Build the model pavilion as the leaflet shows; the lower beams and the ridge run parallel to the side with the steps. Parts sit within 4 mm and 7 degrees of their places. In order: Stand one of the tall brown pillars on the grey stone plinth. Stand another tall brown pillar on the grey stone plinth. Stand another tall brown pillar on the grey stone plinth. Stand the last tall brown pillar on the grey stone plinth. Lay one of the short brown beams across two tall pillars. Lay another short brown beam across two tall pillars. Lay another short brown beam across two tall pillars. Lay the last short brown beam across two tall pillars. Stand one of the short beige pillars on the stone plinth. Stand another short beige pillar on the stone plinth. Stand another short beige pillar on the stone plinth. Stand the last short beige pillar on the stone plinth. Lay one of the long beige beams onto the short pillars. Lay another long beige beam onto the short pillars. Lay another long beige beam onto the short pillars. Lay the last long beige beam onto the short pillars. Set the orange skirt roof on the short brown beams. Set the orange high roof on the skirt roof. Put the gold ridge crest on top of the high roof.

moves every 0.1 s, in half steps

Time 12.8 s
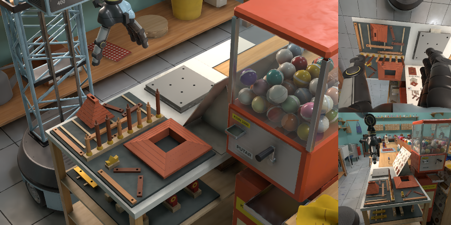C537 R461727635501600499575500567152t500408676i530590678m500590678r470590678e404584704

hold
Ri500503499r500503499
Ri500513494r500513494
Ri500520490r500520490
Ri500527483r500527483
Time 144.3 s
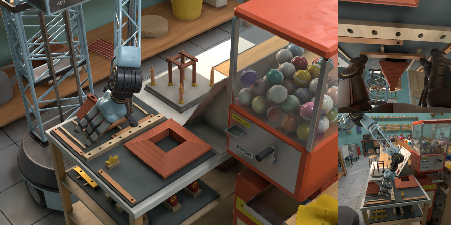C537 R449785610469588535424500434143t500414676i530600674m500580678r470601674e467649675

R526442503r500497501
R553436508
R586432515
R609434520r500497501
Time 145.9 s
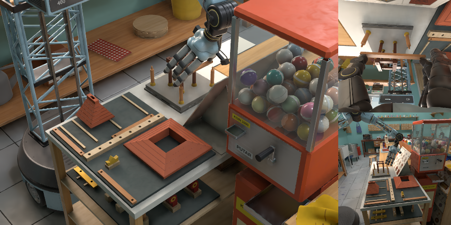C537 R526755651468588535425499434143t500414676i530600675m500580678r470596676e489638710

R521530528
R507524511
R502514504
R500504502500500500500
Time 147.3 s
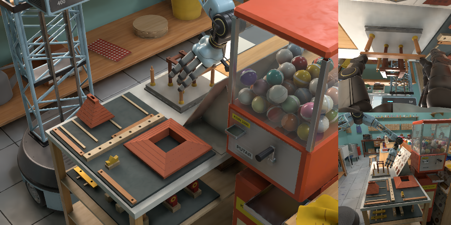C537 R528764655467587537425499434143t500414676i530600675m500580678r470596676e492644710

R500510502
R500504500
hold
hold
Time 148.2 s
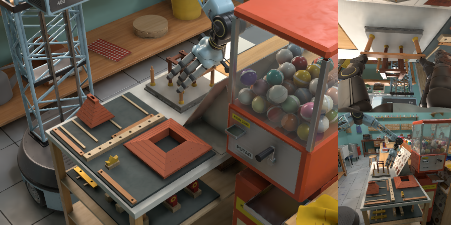C537 R528765655467587537425499434143t500414676i530613667m500581679r470611668e492644710

R500494502t500496500i500510492r500513490
R498490500t500497500i500505496r500508493
R498488500t500499500m500501500
R500492500t500501500
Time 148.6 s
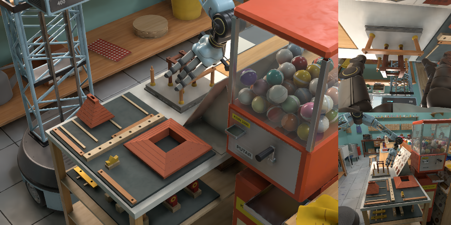C537 R528763655467587536425499434152t500410676i530623659m500587678r470623659e492643711

Ri500502498r500503497
Rm500499500
hold
R498496500i500503497
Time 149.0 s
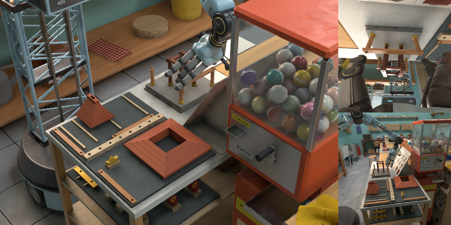C537 R528762655467587536425499434151t500411676i530623659m500586678r470623659e492643711

R496480496
R489462489
R466456467500494500500
R439462442500486500500
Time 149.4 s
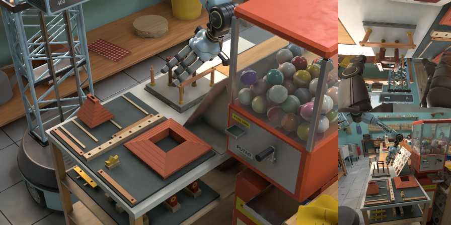C537 R525756652467587536426499433151t500411676i530622659m500586678r470622659e490639710

R423476424500476500500
R416486417500466500500
R416496417500460500500
R416500413500456500500
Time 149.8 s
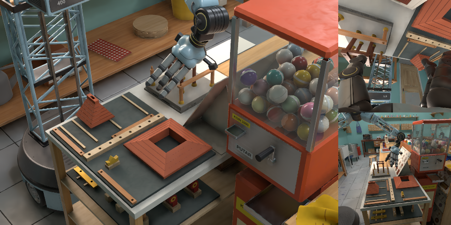C537 R506753632459587526446500416151t500411676i530622659m500586678r470622659e485637703

R420502410500454500500e485500477
R424506408498452500500
R429510405498452500500
R431514401498452500500
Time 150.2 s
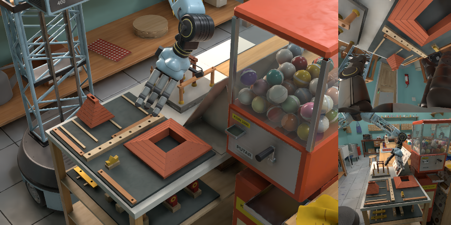C537 R490754612453588511478500402151t500411676i530622659m500586678r470622659e481637697

R435518398498452500500
R441522398498452500500
R446526395498454498500
R448530393498454498500
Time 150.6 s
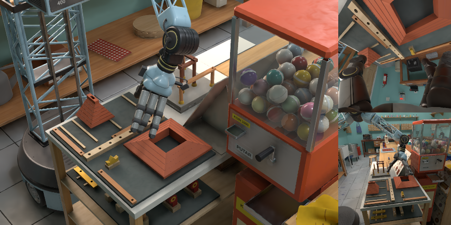C537 R479758592452588497508501400151t500411676i530622659m500586678r470622659e475640688

R452534393498452498500
R458536394498452498500
R460538392498452498500
R462540391498454498500
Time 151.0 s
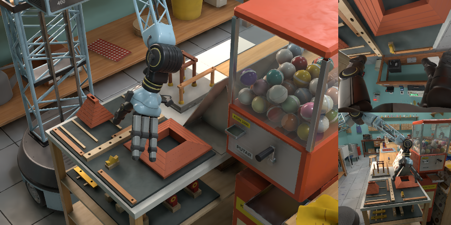C537 R468766566457588480545501411151t500411676i530622659m500586678r470622659e468646677

R462540393498458498500
R465540401498466496500
R471544417496478496500
R479546436496486498500
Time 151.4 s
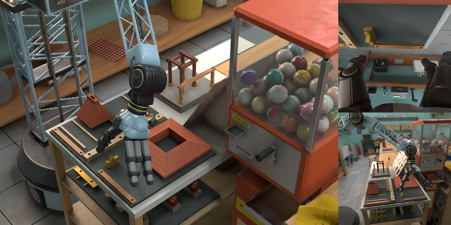C537 R461775547463588471562500422151t500411676i530622659m500586678r470622659e459656665

R490540461
R496530482498496498500
R499518494
R500508498
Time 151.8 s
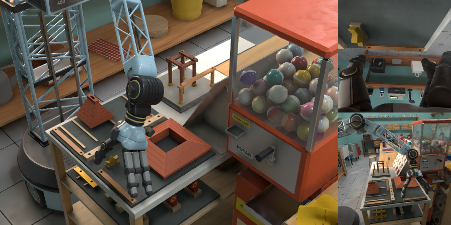C537 R460780543464588469564499423151t500411676i530622659m500586678r470622659e457663661

hold
hold
hold
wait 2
R502518500
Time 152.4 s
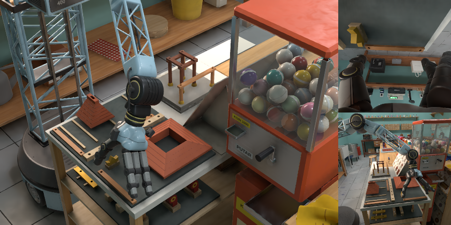C537 R460781543465588469564499423151t500411676i530622659m500586678r470622659e457663661

R504534498
R504540498
R502530498
R500516500
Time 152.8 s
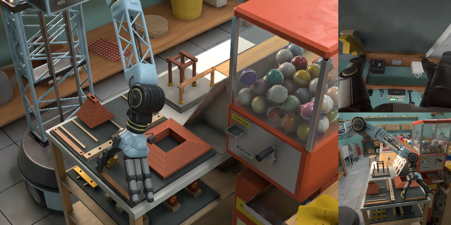C537 R461788542464588469564499423152t500411676i530622659m500586678r470622659e457669660

R500506500
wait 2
Rt500503500i500502498m500497500r500502498
Rt500506500m500494500
hold
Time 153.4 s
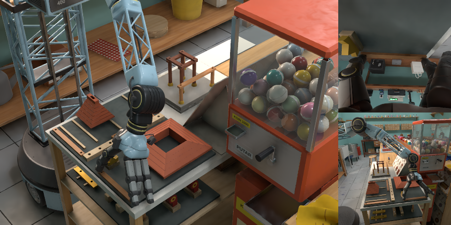C537 R461788542464588469564499423150t500412675i530622660m500585677r470622660e457669660

Rt500506501m500493501
Rt500506501m500492501
Rm500497501
Rt500505501
Rt500504502m500490503
Rt500509504i500499501m500482504r500499501
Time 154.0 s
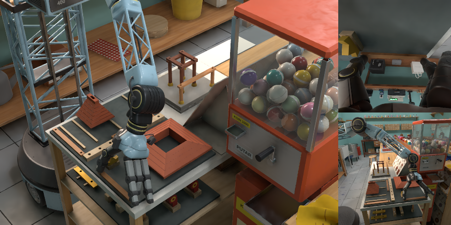C537 R461788542464588469564499423143t500416675i530621660m500582677r470621660e457669660

Rt500513504i500495504m500475504r500495504
Ri500492506r500492506
Ri500492506r500491506
Ri500492506r500492506
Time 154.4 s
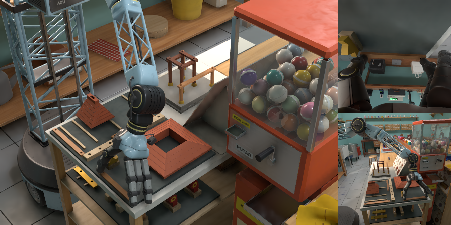C537 R461788542464588469564499423143t500415676i530614666m500581678r470613666e457669660

Ri500492505r500492505
Rr500492505
Rr500496503
R498502500i500495503r500495503
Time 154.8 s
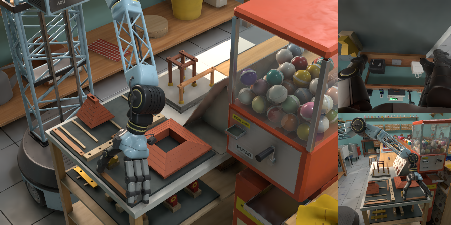C537 R461788542464588469564499423143t500415676i530606671m500581678r470605672e457669660

R498490500i500494503r500497501
R498472502i500494503r500502498
R501446508500502500500
R502430520500504500500i500496502
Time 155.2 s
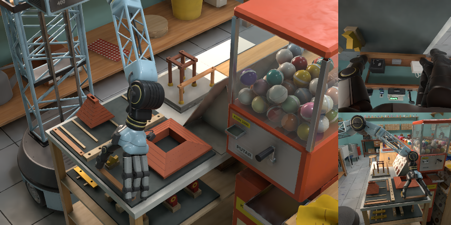C537 R461782543464588469564499423143t500414676i530599674m500581678r470600675e457664661

R501422546500510500500
R500418576500518500500
R503430604500528500500
R505450618502534502500
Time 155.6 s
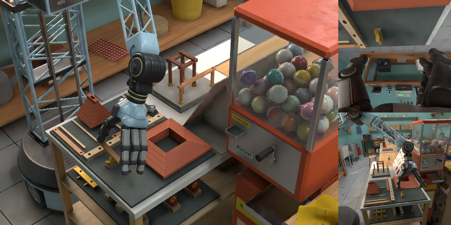C537 R461766558462588473554498416143t500414676i530597676m500580678r470601674e461645672

R503468624502540502500
R504474626502542502500
R502476629502542502500
R504478628502542502500
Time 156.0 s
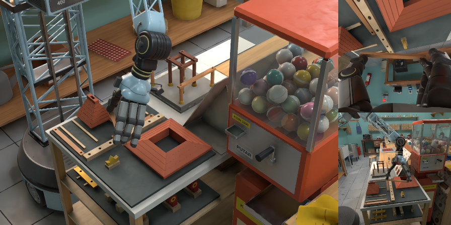C537 R461760584456588485528497404143t500414676i530596676m500580678r470601674e468632686

R506480628504544502500
R508480626504544502500
R510480626502542502500
R514482627502542502500
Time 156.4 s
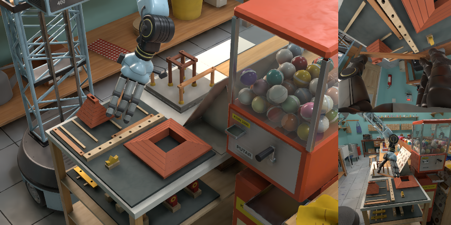C537 R463756611453588499498498400143t500414676i530596676m500580678r470601674e472622700

R518484627504542502500
R524486626504544502500
R532488625502544500500e512474557
R539488622502542500500
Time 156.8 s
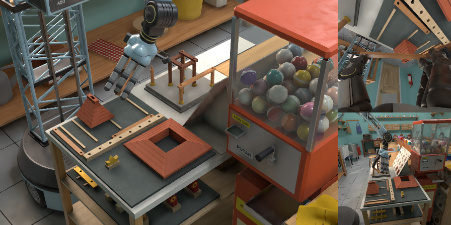C537 R467753638456589513468498405143t500414676i530596676m500580678r470601674e474615713

R549492619502542502500
R559496612504542502500
R572502605504542500500
R581506600502540500500
